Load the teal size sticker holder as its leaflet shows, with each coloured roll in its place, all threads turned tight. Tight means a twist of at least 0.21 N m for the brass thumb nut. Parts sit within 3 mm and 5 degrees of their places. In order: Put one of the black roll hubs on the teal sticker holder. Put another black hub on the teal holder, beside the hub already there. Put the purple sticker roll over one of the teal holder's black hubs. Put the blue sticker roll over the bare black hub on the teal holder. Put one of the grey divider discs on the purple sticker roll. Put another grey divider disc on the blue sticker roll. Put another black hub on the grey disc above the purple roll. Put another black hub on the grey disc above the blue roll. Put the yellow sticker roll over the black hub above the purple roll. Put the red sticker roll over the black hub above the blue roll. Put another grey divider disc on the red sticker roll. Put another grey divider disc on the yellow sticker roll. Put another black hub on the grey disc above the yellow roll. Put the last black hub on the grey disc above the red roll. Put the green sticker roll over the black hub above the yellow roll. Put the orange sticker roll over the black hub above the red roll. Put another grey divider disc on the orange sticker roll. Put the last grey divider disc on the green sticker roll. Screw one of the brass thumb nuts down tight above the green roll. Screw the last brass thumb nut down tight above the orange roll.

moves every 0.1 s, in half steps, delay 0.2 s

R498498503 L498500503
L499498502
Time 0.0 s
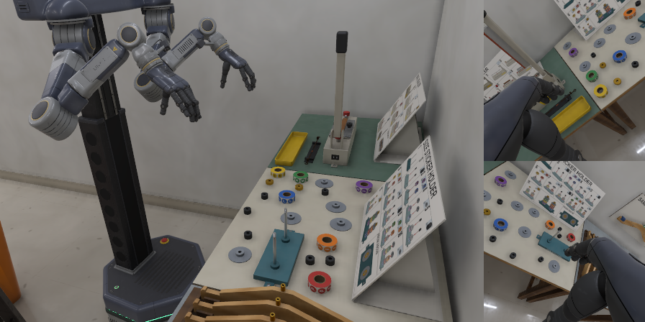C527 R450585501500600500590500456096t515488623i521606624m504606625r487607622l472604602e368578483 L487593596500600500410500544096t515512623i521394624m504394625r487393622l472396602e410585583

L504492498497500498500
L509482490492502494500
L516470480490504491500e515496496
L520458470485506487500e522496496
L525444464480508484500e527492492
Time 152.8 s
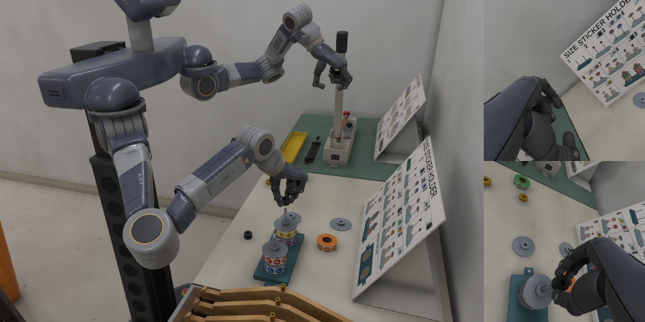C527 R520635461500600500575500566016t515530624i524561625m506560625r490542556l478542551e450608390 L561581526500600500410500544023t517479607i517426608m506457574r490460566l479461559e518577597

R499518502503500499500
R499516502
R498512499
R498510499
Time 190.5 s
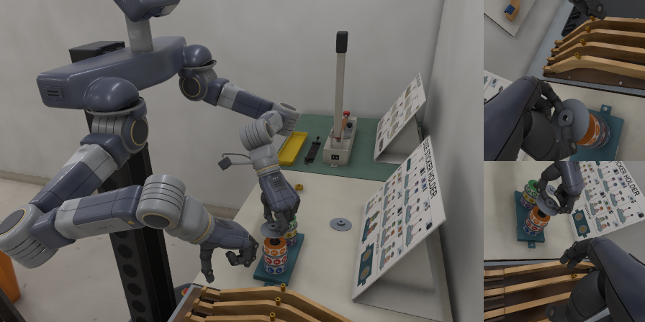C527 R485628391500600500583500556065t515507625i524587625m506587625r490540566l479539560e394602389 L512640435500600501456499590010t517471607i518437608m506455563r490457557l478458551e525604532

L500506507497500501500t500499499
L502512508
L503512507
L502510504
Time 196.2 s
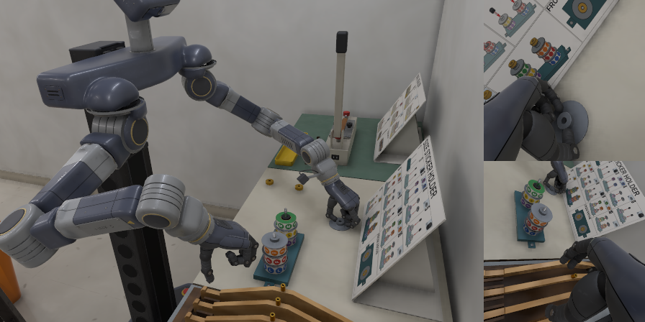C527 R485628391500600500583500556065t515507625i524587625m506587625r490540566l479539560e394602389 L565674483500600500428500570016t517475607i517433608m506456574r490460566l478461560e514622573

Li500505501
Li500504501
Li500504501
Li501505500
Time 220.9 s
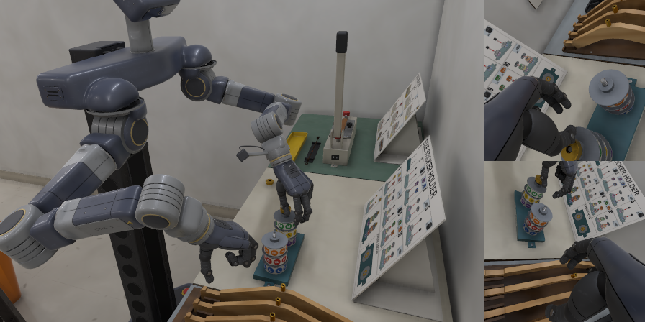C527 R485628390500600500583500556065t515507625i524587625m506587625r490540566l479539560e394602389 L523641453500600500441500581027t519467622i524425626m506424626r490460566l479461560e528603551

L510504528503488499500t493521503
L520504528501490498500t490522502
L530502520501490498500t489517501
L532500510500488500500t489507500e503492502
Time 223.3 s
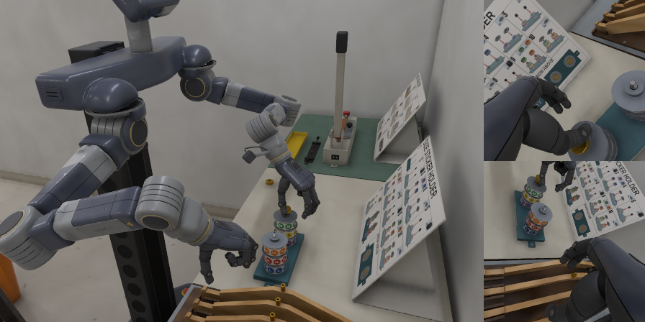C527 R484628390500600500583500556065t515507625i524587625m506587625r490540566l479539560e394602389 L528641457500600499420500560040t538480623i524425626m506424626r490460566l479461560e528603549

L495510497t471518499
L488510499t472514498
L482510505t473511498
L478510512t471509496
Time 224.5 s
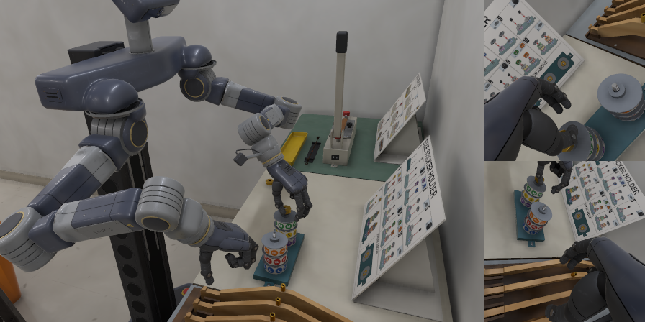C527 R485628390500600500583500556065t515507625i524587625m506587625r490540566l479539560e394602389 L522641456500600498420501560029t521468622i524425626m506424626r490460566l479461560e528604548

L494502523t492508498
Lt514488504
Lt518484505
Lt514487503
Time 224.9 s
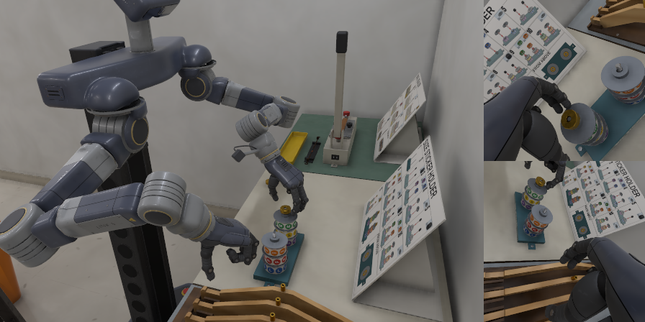C527 R485628392500600499583500556065t515507625i524587625m506587625r490540566l479539560e394602389 L521642463500600500420500560058t496497621i524425626m506424626r490460566l479461560e528605551

Lt509493501
Lt505497500
L500498507
hold
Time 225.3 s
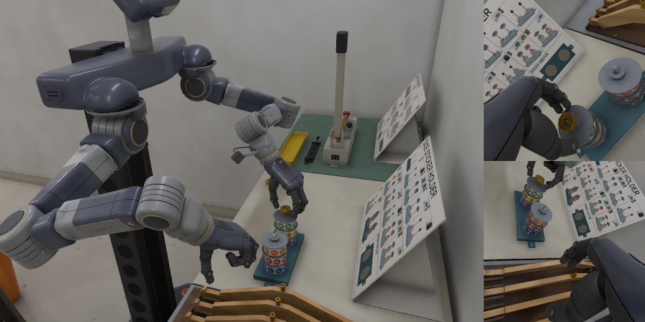C527 R485628390500600500583500556065t515507625i524587625m506587625r490540566l479539560e394602389 L520642461500600500421500561043t514482625i524425626m506424626r490460566l479461560e528605550

hold
hold
L498498503t500494500i500506500m500506500
L499498504
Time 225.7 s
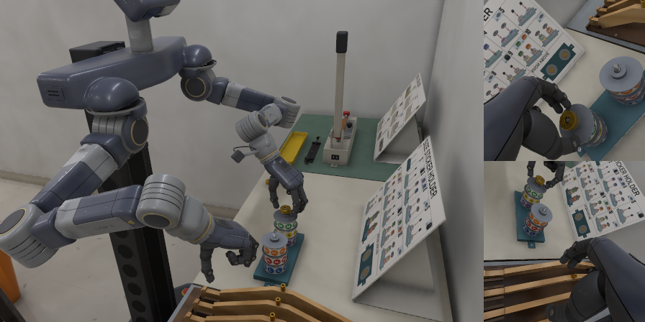C527 R485628391500600500583500556065t515507625i524587625m506587625r490540566l479539560e394602389 L520642462500600500421500561042t515482625i524425626m506424626r490460566l479461560e528605550

Li500506500
Lt500495500i500506500m501506500
Lt500495500i500506500m501506500
Lt500495500i500502500m500506500
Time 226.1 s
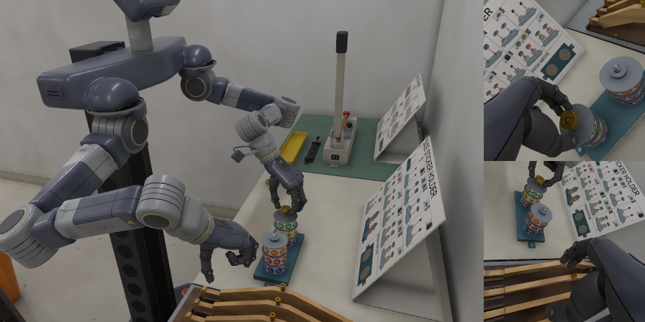C527 R485628391500600500583500556065t515507625i524587625m506587625r490540566l479539560e394602389 L520642462500600500421500561031t515476625i524431626m506430626r490460566l479461560e528605551

Lt500494499m500506499
Lt500492498i499507498m500504498
Lt502481494i498513496m500509496r500499498l500500498
Lt502476491i498516495m499512494r500500497l501500497
hold
Lr500500497l501499497
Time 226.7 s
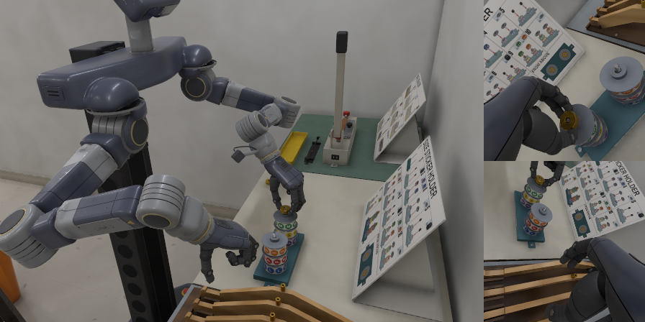C527 R485628391500600500583500556065t515507625i524587625m506587625r490540566l479539560e394602389 L520642462500600500421500561022t515471624i524433626m507435625r490460565l478461559e528605550

Lt502477492m500511496r500500497
Ll500500498
Lr500500497l500500498
hold
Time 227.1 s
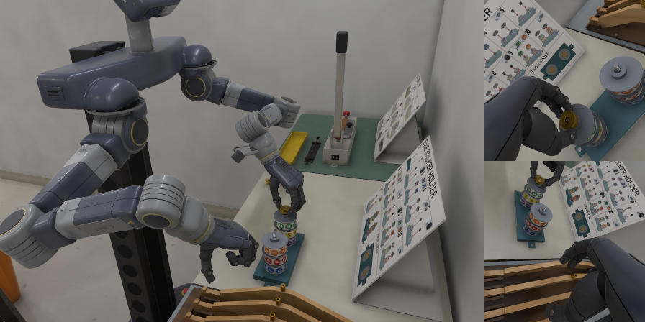C527 R485628391500600500583500556065t515507625i524587625m506587625r490540566l479539560e394602389 L520642462500600500421500561021t515471624i525434626m507436625r490460561l479460555e528605551

Lr500499497l500499498
L497498501
hold
Lr499499499l500499498
Lt503473490i497516495m499513494r499499499
Lt503477492i497515496m499511495
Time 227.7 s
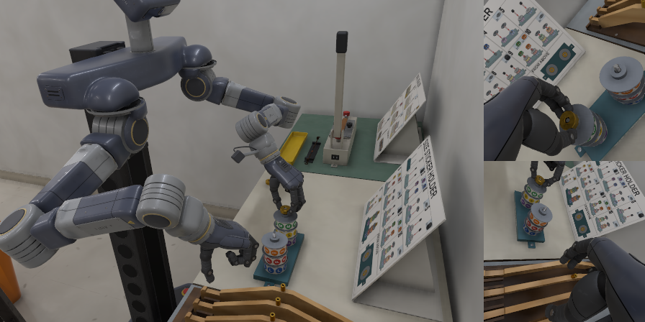C527 R485628391500600500583500556065t515507625i524587625m506587625r490540566l479539560e394602389 L520642462500600500420500561021t515471624i524434626m507436625r490459557l478459551e528605550

L497498501500504500500t504472489i497517494m499514494r500499499
L498498503500520500500t504469488i497519494m499515494
L498498503500536500500t504467486m499515493r500499499
L496498502500544500500e505488539
L496498502499544502500i497520493
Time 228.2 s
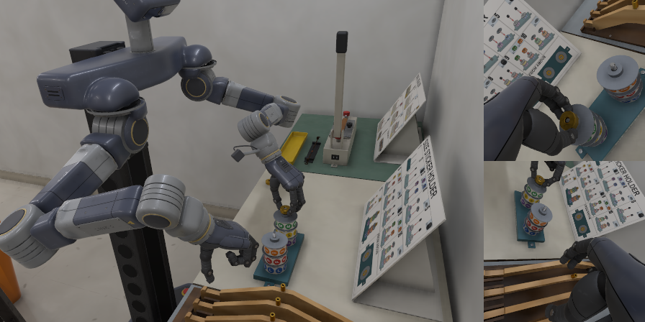C527 R485628391500600500583500556065t515507625i524587625m506587625r490540566l479539560e394602389 L521642462500600501430500571020t517471624i524434626m505437625r490458556l478459551e528604554

L497498501499528502500
Lt498468487
Lt496468487m501512495
L494498501500502500500
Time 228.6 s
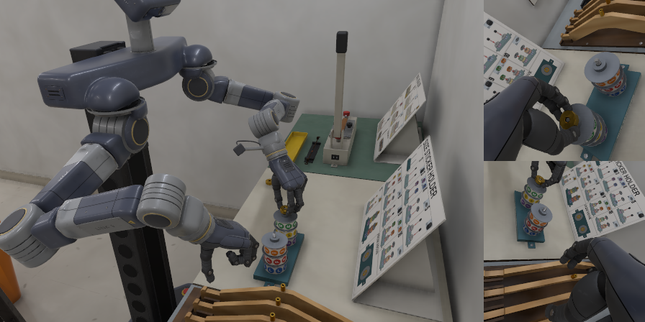C527 R485628391500600500583500556065t515507625i524587625m506587625r490540566l479539560e394602389 L521642462500600500445500584019t521471624i523433626m504439624r490457556l478459551e528603559

Lt495468487
hold
L494498501500504500500t494468486
L494498501500520500500
L494498501500534500500t493468486
L494498501500528500500
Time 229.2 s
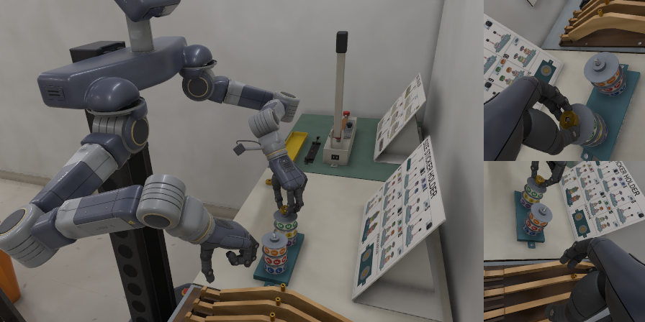C527 R485628391500600500583500556065t515507625i524587625m506587625r490540566l479539560e394602389 L521642462500600501448500585020t520470624i523433626m504438625r490457556l478459551e528603560

hold
hold
Lt497469487i498523492m501510495
L491498499499506502500
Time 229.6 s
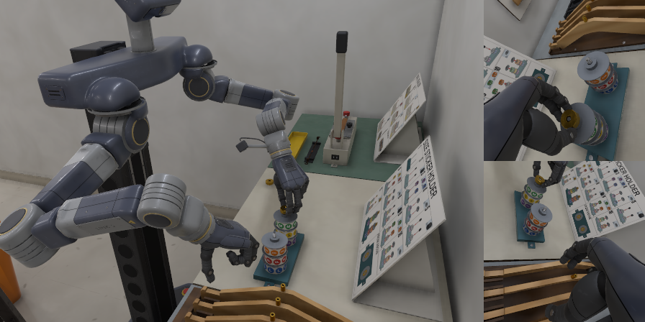C527 R485628391500600500583500556065t515507625i524587625m506587625r490540566l479539560e394602389 L521642462501600501461500592018t515470624i523433626m505440624r490457556l478459551e528602562

L491498499499522502500
L491498499499536502500e502488511
L488498499499528502500t506472489i498525491m500510496
L483496503t514480492i498522493m500510496
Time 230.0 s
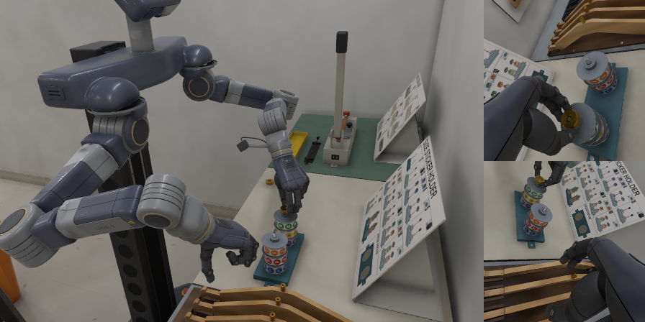C527 R485628391500600500583500556065t515507625i524587625m506587625r490540566l479539560e394602389 L522642462501600500470500595008t505461621i523434626m506443623r490457556l478459551e528601564

L481498507502504501500
Lt514482492m499510495
Lt513482492
Lt511492497i499514495m500504497r500501502l500501501
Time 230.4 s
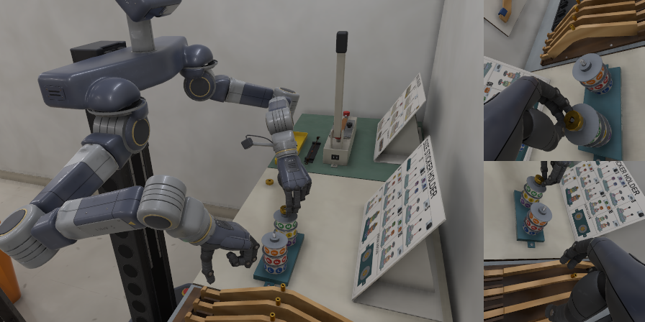C527 R485628390500600500583500556065t515507625i524587625m506587625r490540566l479539560e394602389 L523642461501600500477500597000t504454619i523436626m506445623r490457556l478459551e528600564

Lt507512503i500500498m501490501r500502506l501501505
Lt504525505i501490499m501482502l501503506
L482500505t505528505i500489499m500481502l501501507
Lt508527505i501489500r500500502
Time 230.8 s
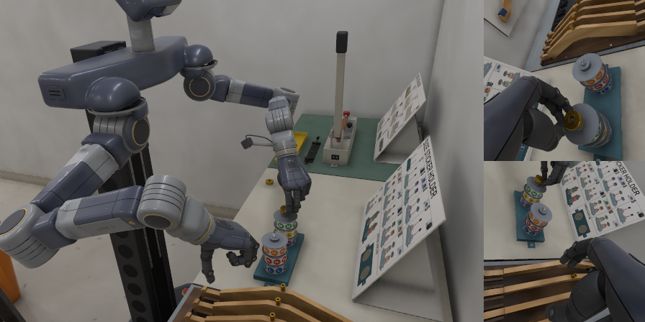C527 R485628391500600500583500556065t515507625i524587625m506587625r490540566l479539560e394602389 L522642461501600500477500597004t504457619i523434626m506441623r490459559l479460554e528600564

Lt511513501i500496500r500500502
Lt507502500r500500502
Lt504497500r500500502l500500501
Li500501500r500500502
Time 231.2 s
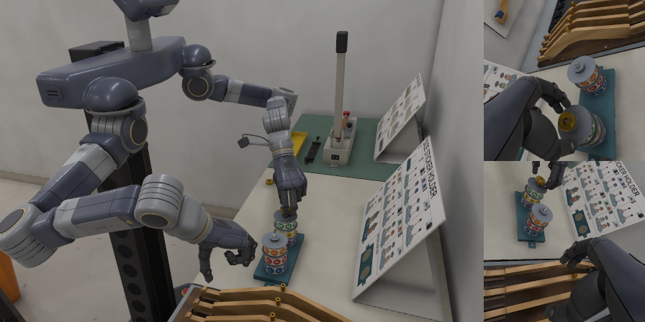C527 R484628391500600500583500556065t515507625i524587625m506587625r490540566l479539560e394602389 L520642462500600500478500598047t514486624i524423625m506424625r490459563l479461559e528600564

Lt499498500r500500502
hold
hold
hold
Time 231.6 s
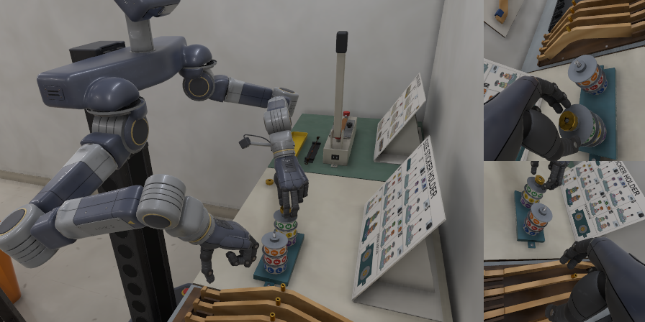C527 R485628391500600500583500556065t515507625i524587625m506587625r490540566l479539560e394602389 L520642462500600500478500598043t515482624i524424625m506424625r490460565l479461560e528600564

hold
hold
hold
L498500503
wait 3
L499474502t500503500i500497500m500497500
L498452506498502499500
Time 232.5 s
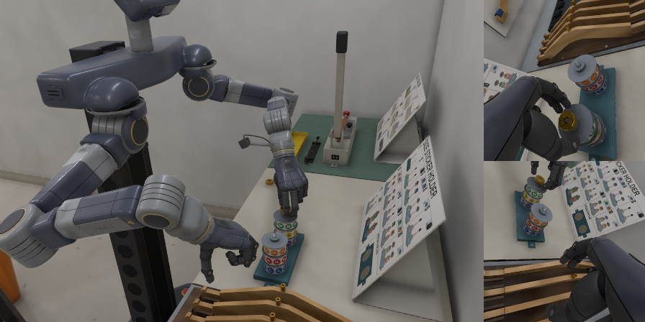C527 R485628391500600500583500556065t515507625i524587625m506587625r490540566l479539560e394602389 L520642462500600500478500598042t515482624i524424625m506424625r490460566l479461560e528601564

L496456531498508499500t500503500
L493476560500514500500
L490490587500514500500e479500585
L487500602500512500500e465506602
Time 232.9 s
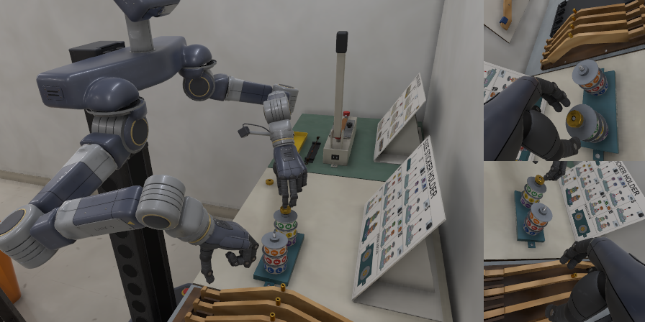C527 R485628390500600500583500556065t515507625i524587625m506587625r490540566l479539560e394602389 L520634468501600500484500599048t515485624i524422625m506421625r490460566l479461560e528598570

L486514606502516501500e451516602
L486530604502522501500e437524600
L486544599502528501500e426528595
L488550596502530501500e420528583
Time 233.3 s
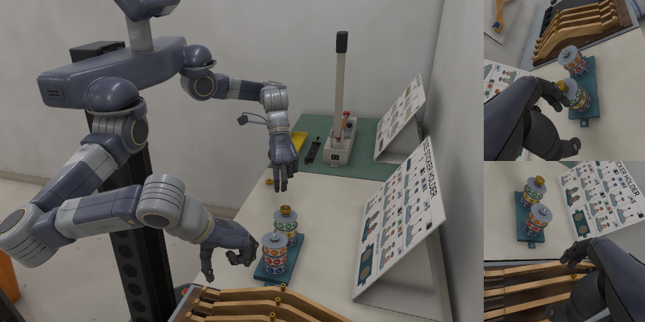C527 R485628391500600500583500556065t515507625i524587625m506587625r490540566l479539560e394602389 L516637490501600500496500600048t515485624i524422625m506421625r490460566l479461560e517601592

L493552596501530503500e416520574
L494552598500528500500e416514564
L498546600500528500500
L499542601502528501500
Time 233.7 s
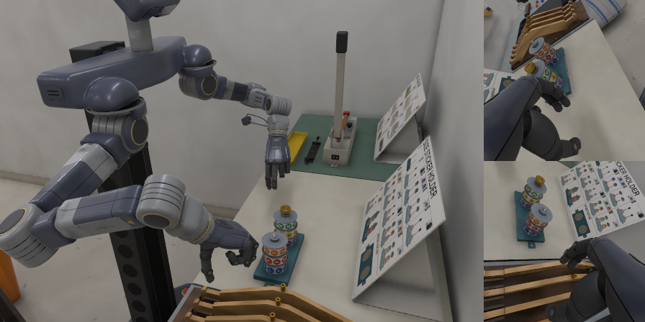C527 R485628391500600500583500556065t515507625i524587625m506587625r490540566l479539560e394602389 L514648511500600499518500598048t515485624i524422625m506421625r490460566l479461560e497606609

L501538602502526501500
L501536602503524499500e438492531
L503532599501524498500e453484524
L503526592502526501500
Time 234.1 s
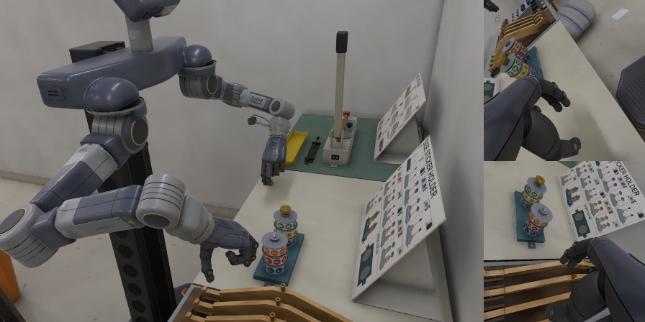C527 R485628391500600500583500556065t515507625i524587625m506587625r490540566l479539560e394602389 L514657533500600499536500593048t515485624i524422625m506421625r490460566l479461560e481606617

L505518568502522501500
L503512543500518500500
L501506520501512498500
hold
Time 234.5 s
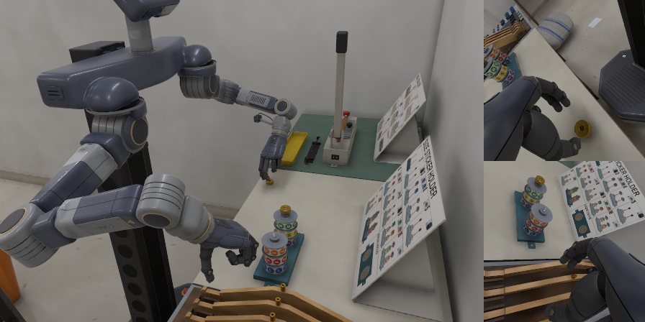C527 R485628391500600500583500556065t515507625i524587625m506587625r490540566l479539560e394602389 L515661548500600499551501586048t515485624i524422625m506421625r490460566l479461560e475604620

hold
hold
hold
hold
L498498499
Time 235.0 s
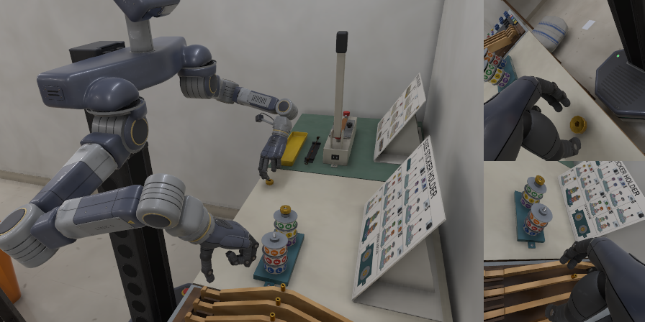C527 R485628391500600500583500556065t515507625i524587625m506587625r490540566l479539560e394602389 L515661548500600500553500585048t515485624i524422625m506421625r490460566l479461560e476604620

hold
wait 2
L497522501t500498500i500501500
L496540499501500503500t501492500i500503500m500503500r500500499l500500499
L496538499t500498500i500501500m500501500r500501500l500501500
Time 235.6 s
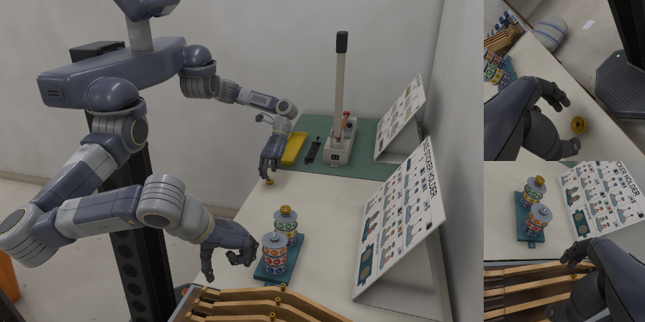C527 R485628391500600500583500556065t515507625i524587625m506587625r490540566l479539560e394602389 L515662548501600500553500585048t515485624i524422625m506421625r490460566l479461560e476605619

L497526501t500492500i500504500m500504500r500500499l500500499
L499514502t500502500i500501500m500502500r500500501l501500500
L499506502t500496500i500503500r500499500
Lt500503500i500499500r500500501
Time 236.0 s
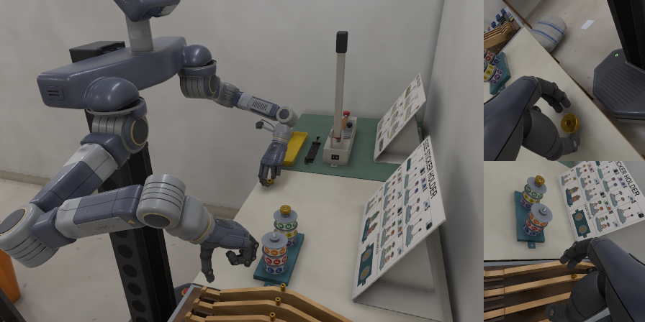C527 R485628391500600500583500556065t515507625i524587625m506587625r490540566l479539560e394602389 L514669548499600500553500585039t515479624i524425625m506424625r490460565l478461559e476608618

Lt500502500
Li500499500
hold
L497500501t500496500i500504500m500503500
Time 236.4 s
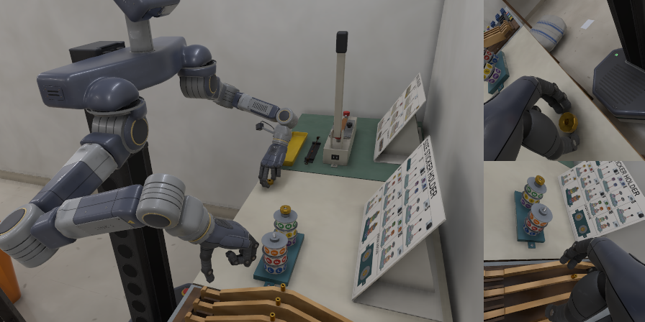C527 R485628391500600500583500556065t515507625i524587625m506587625r490540566l479539560e394602389 L514670548499600500553500585041t515481624i524424625m506425625r490460566l479461559e476608618

Li500505500m500504500
Lt500495500m500504500
Lt500496500i500505500m500504500
Lt500497500i500505500m500504500
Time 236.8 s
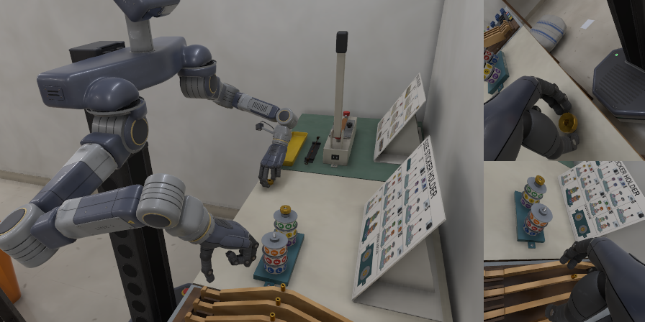C527 R485628391500600500583500556065t515507625i524587625m506587625r490540566l479539560e394602389 L514670548499600500553500585034t515477624i524429625m506429625r490460566l479461559e475608618

Lt500497500i500505500m500504500
Lt500496500i500505500m500504500
Lt500496500i500505500m500504500
Lt500501500i500501500m500504500
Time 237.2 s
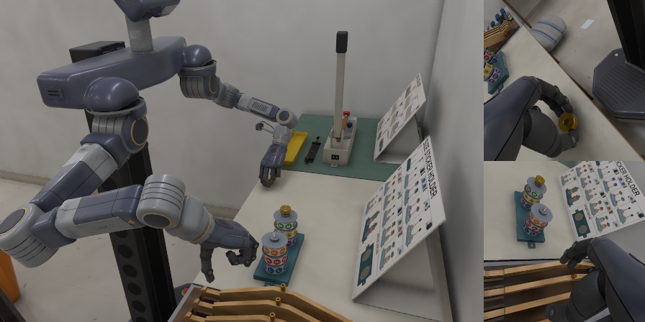C527 R485628391500600500583500556065t515507625i524587625m506587625r490540566l479539560e394602389 L514670548499600500553500585026t515474624i524434625m506433625r490460566l479461559e475608618

Lt500494498i499502499m500502499r500500499
Lt501487497i499505498m500504498r500500497l500500498
Lt501481495i499508498m500506497
Li499508498r500500497l500500497
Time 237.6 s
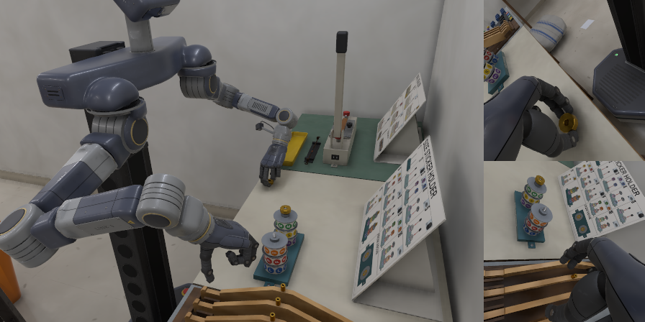C527 R485628391500600500583500556065t515507625i524587625m506587625r490540566l479539560e394602389 L514670548499600500553500585024t515474624i523435625m506434625r490460565l479461559e475608618

Li499509497m500508497r500500497
Lr500500497l501500498
Lr500500497l501499498
Lt503484495i498508498r500500497l501499498
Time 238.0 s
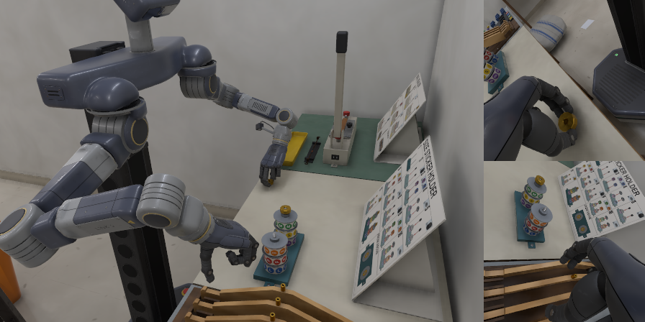C527 R485628391500600500583500556065t515507625i524587625m506587625r490540566l479539560e394602389 L514670548499600500553500585022t514472624i524436625m506434625r490460561l479461556e475608618

L500498500
L500490500499500497500r500499497l500500498
L500480500e503486507
L499466502
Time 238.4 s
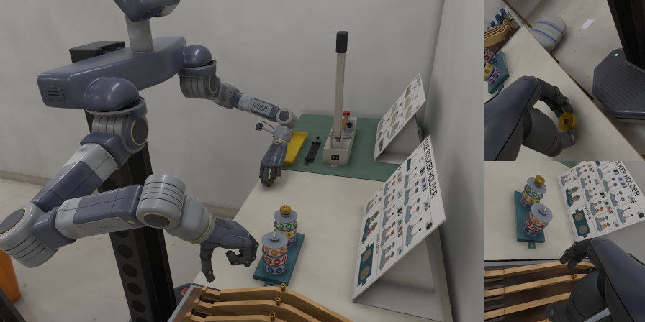C527 R485628391500600500583500556065t515507625i524587625m506587625r490540566l479539560e394602389 L514669548500600500553500585022t516472624i524435625m506434625r491460559l479460554e475608618

L498454499500498500500t501484496r499499499l500499499
L497462483500488500500
L496476463500478500500
L496476435500470500500r500499499l500499499
